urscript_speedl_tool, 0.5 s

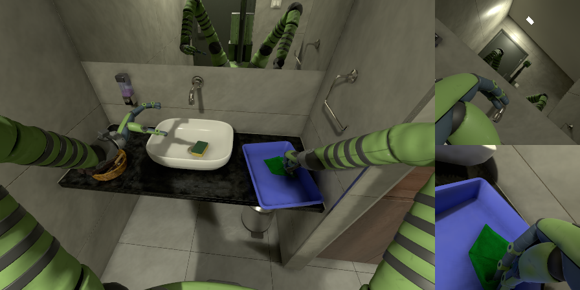R 341 673 556, 18 98 12, -24 -8 97, 0, tips 13 30 146, 24 44 145, 6 44 144. L -212 392 568, 92 12 38, 33 29 -90, 118, tips 15 27 141, 23 -110 144, 6 -110 144. Camera 1547, 0 68 74, 100 0 0

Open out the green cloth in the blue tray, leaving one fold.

speedl(in_tool([0.066, -0.053, 0.027, -0.01, 0.26, 0.61]), a=5) # right
rq_move(255) # right
set_thumb([0.000, 0.000, 0.000]) # right
set_index([0.000, 0.000, 0.000]) # right
set_middle([0.000, 0.000, 0.000]) # right
speedl(in_tool([0.000, 0.000, 0.000, 0.00, 0.00, 0.00]), a=5) # left
rq_move(0) # left
set_thumb([0.000, 0.000, 0.000]) # left
set_index([0.000, 0.000, 0.000]) # left
set_middle([0.000, 0.000, 0.000]) # left
